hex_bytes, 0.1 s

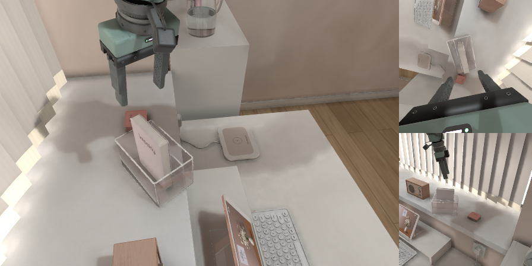R -107 303 412, -17 97 19, -75 0 -66, 70. Base. Camera 568, 1 71 70, 100 -1 0

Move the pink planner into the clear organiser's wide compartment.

done
